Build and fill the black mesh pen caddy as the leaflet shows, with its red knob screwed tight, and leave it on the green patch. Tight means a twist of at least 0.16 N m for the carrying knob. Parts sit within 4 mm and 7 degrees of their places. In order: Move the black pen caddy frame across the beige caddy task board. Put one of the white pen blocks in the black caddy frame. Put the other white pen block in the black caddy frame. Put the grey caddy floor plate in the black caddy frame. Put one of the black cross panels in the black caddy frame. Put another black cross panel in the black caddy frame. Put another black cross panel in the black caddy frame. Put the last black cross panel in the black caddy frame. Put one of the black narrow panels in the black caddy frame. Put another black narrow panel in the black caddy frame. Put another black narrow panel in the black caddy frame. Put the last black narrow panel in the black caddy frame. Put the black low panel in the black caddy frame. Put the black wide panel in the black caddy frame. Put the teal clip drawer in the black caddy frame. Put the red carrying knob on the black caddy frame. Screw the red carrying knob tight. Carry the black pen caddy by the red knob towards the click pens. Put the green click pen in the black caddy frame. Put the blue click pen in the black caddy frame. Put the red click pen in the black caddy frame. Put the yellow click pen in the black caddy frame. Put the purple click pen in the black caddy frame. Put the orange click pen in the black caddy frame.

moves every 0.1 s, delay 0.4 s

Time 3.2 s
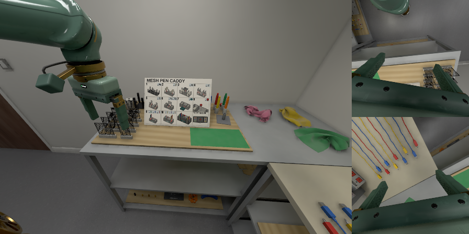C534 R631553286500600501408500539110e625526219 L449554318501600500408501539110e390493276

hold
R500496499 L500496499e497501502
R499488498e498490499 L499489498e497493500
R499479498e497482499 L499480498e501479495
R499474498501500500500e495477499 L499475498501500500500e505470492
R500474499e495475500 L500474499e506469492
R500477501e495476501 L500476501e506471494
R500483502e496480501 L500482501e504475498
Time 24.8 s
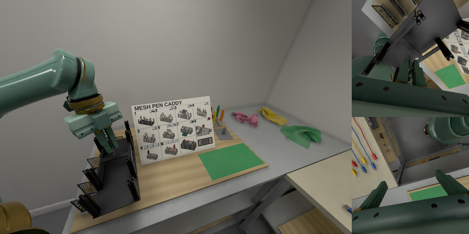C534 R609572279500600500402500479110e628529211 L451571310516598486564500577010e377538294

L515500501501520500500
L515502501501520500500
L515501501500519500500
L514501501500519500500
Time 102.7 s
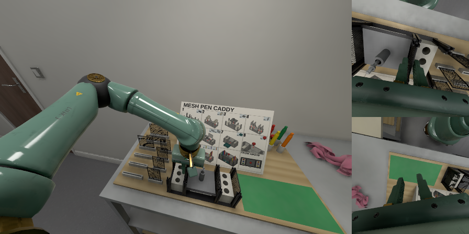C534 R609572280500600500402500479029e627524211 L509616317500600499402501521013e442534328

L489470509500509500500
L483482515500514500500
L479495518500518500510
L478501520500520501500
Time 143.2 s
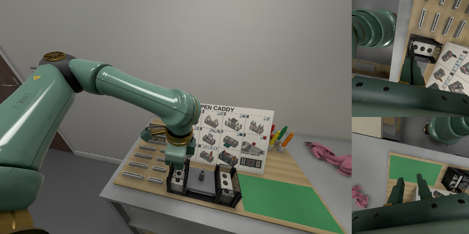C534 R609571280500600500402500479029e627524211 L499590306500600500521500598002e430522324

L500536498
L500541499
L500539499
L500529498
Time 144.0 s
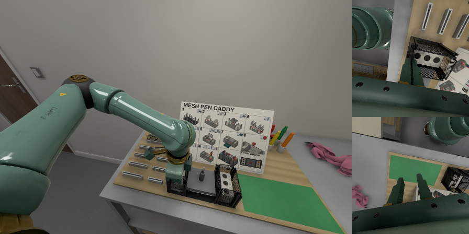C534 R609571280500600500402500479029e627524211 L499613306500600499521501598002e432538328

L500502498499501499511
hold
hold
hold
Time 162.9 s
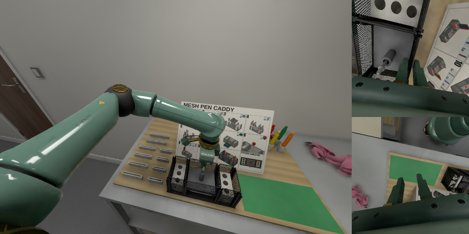C534 R609571280500600500402500479029e627524211 L527615325500600499522501598013e456541327

R499485500 L455475512
R500492500 L450479512
R500497500 L450480512499499501500
L450480513
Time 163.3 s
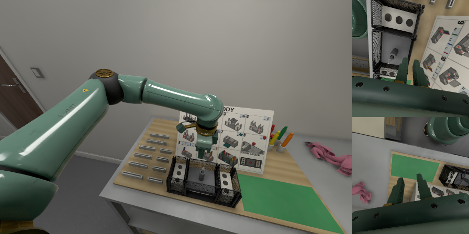C534 R609558280500600500402500478029e625518211 L519598327501600500522500597013e447529327

L450479513
L449479513
L449480512
L450480512
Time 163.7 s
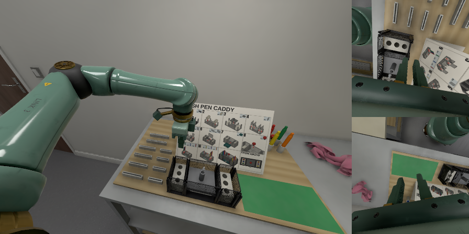C534 R609556280500600500402500478029e624517212 L501590332501600499522501598013e431526326

L450480513
L452480513
L455482512
L466487509
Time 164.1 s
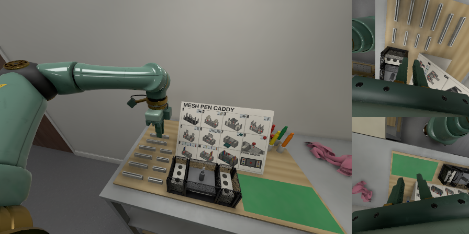C534 R609556280500600500402500479029e624517211 L480582337501600499522500598013e411525320

L478492505
L489496503
L496498501
hold
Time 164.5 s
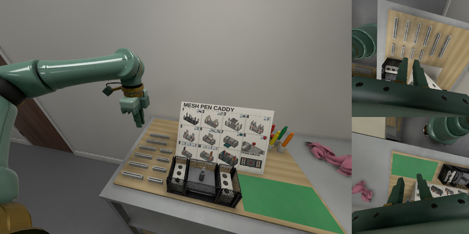C534 R609556280500600500402500479029e624517212 L461574343501600499522500598013e397526312

L500500500500500500500
hold
B500496506
B499490516
B499483527
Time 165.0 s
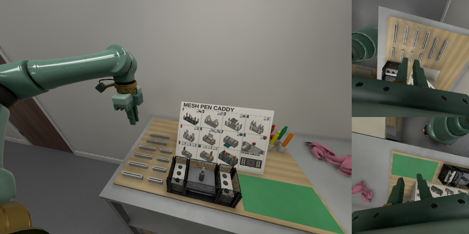C534 R609557280500600500402500479029e624517212 L457572344500600499522501598013e393527309

B499475538
L500499499 B499468549
B498463558
B498458566
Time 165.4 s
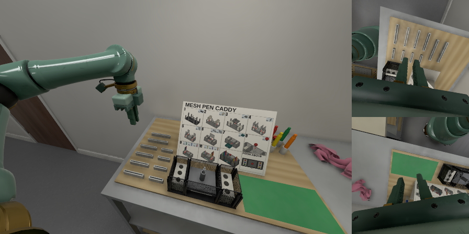C534 R609556280500600500402500479029e624517210 L457573344500600499522501598013e394527311

B499454573
B499451577
B499449580
B499448581
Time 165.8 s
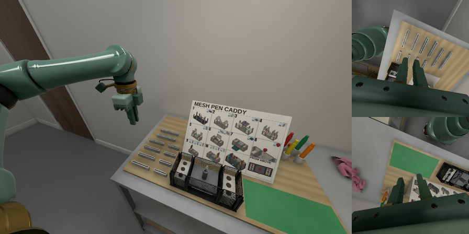C534 R609556280500600500402500479029e625517211 L457573344501600499522501598013e393527309

B499448581
B499450578
B499452574
L500500500 B499456567
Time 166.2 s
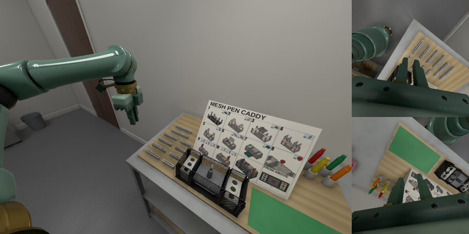C534 R609556280500600500402500479029e624517212 L457572344501600499522501598013e393527309

B499461560
B499467551
B499473542
B499481531
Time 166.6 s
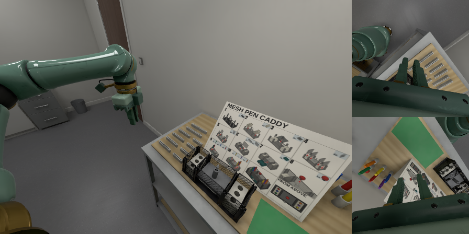C534 R609557280500600500402500479029e622517209 L457572344501600499522501598013e393527313

R499499500 B499488519
hold
hold
hold
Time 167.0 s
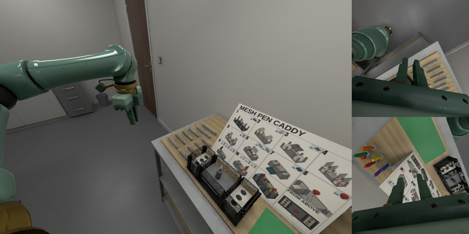C534 R609557280500600500402500478029e624517212 L456572344500600499522501598013e393527310

hold
hold
R500500499 L500500499
R500505500e501506501 L500505500e500508502
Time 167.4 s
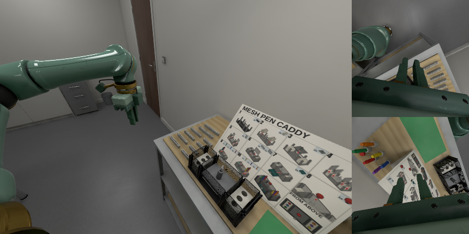C534 R609556280500600500402500479029e624517211 L457572344500600499522501598013e393527309

R500512501e502514503 L500512501e500519504
R500520501e504523504 L500520501e500529506
R501525501499500500500e505527503 L501526501e499531506
R501528500e505528503 L501528500499500500500e499532506
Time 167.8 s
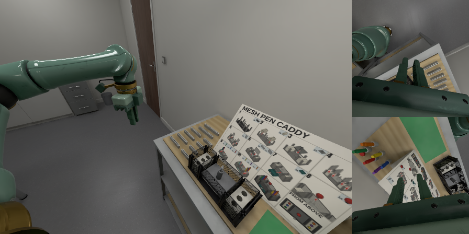C534 R609557280500600500402500479029e625517212 L457573344500600499522501598013e393527310

R500526500e505527502 L500526499e499531506
R499523500e505525502 L499522499e499528505
R499518500e504521502 L500518500e499523504
R500516499e503519501 L500516500e500520504
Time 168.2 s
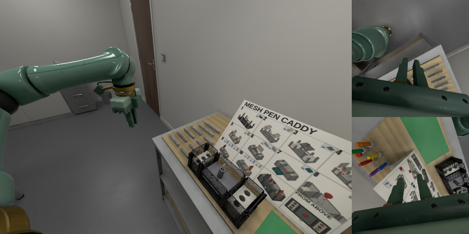C534 R608558277500600499402500479029e625519210 L455574341500600499522501598013e391531309

R500517499e503522501 L500518499e499523504
R500520499e504525501 L500521499e499527505
R500520499e505526502 L500520499e499528505
R499516499e504522501 L499516499501500500500e499525504
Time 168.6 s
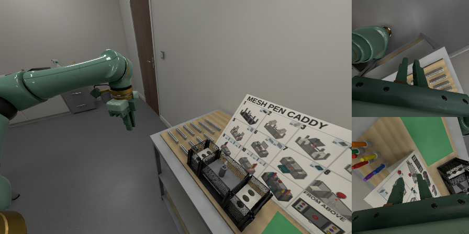C534 R606559274500600499402500479029e625520207 L454575338500600498522502598013e390533307

R499509498501500500500e502516501 L499508498e499518503
R499502498 Le500509501
hold
hold
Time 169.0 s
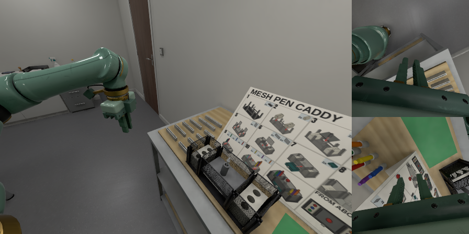C534 R604558270500600499402500479029e625520204 L452574333500600498522501598013e388534305

R500501499
hold
R506500496500500500505
R519499488
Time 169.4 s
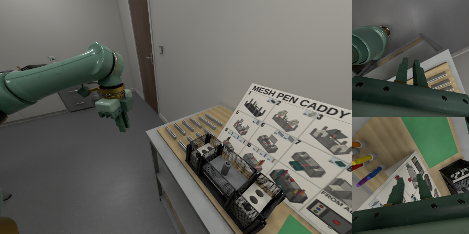C534 R603555268500600501402500479029e625520202 L451571332501600499522500598013e387535304

R533499485502498501500
R545498489504496501500
R550498498506494502500
R551498510508492502500
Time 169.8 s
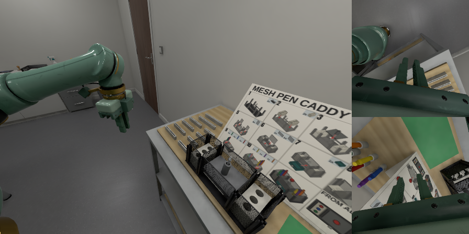C534 R605555267500600500402500478029e625521201 L452572332500600499522501598013e387535304

R548500521510491502500
R544503530511490503500
R538507537511489504500
R531511543511489504500
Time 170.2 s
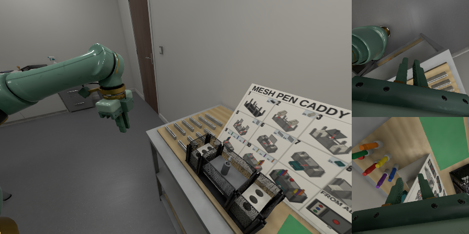C534 R627555265496600508404499471034e627528194 L452572332500600499522501598013e387535304

R523515547512489504500
R515519549511490504500
R507524548510491504500
R499529546508493503500
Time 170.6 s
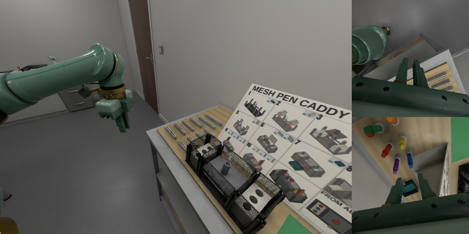C534 R642557277489597520409498458034e628530201 L451572332500600499522501598013e387535304

R492533542507495503500
R487536539506495503500
R485538537505496502500e493516525
R484539536505496502500e491516526
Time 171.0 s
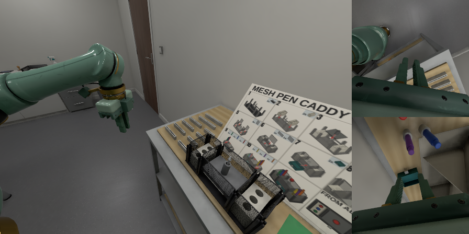C534 R647565296478593530416498445034e627533217 L452572332500600499522501598013e387535304

R486537532504497502500
R489533523503498501500
R493524513502499501500
R497511506
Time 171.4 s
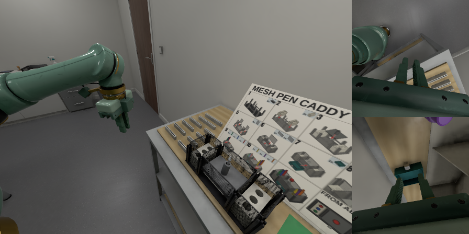C534 R642581312472590535420499440034e624540229 L452572332500600499522501598013e387535304

R499502502501500500500
hold
hold
R500506500499499498500
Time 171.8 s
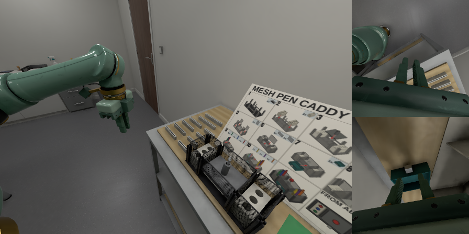C534 R639593321469588537422499437034e620547237 L452572332500600499522501598013e387535304

R500513501497499496500
R499519501
R499520501499500498500
R500517499
